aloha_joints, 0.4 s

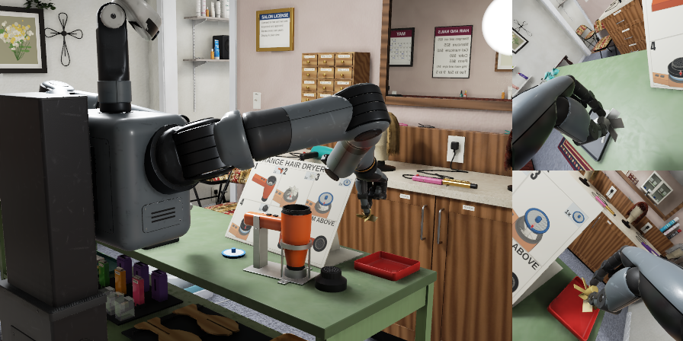R joints 94 66 -107 99 57 -36 70, 695 -196 1003, 11 1 -99, 99 12 11, 2, tips 16 34 123, 25 59 125, 6 45 64, -14 42 58. L joints 78 92 -83 123 -127 83 -76, 486 327 982, 7 8 -99, -65 -75 -11, 3, tips 16 -31 123, 24 -57 125, 6 -45 63, -13 -42 57. Torso joints 659. Base. Camera -611 -954 1373, 73 66 -18, 67 -75 0
[1.356, 1.614, -1.451, 2.150, -2.214, 1.440, -1.332, 0.03, 0.016, -0.031, 0.123, 0.024, -0.057, 0.125, 0.006, -0.045, 0.063, -0.013, -0.042, 0.057, 1.632, 1.154, -1.872, 1.723, 0.989, -0.624, 1.215, 0.02, 0.016, 0.034, 0.123, 0.025, 0.059, 0.125, 0.006, 0.045, 0.064, -0.014, 0.042, 0.058, 0.659, 0.000, 0.000, 0.000]

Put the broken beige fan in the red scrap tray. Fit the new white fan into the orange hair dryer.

[1.488, 1.473, -1.434, 2.179, -2.156, 1.443, -1.445, 0.00, 0.019, -0.043, 0.120, 0.023, -0.046, 0.121, 0.006, -0.045, 0.063, -0.013, -0.042, 0.057, 1.495, 1.008, -1.879, 1.452, 0.933, -0.540, 1.266, 0.01, 0.019, 0.044, 0.121, 0.024, 0.049, 0.121, 0.006, 0.045, 0.063, -0.013, 0.042, 0.057, 0.658, 0.000, 0.000, 0.000]
